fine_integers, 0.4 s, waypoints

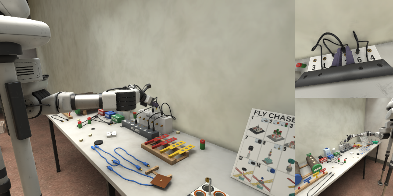R 937 -129 174, 80 -25 -55, -29 -96 1, 13. Base. Camera -111 -803 504, 80 56 -22, 57 -82 -4
93719,-12943,17367,26175,-3876,14027,1292,0,0,0

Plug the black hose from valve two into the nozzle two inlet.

94195,-13069,16546,26176,-3903,14020,0,-7,5,0
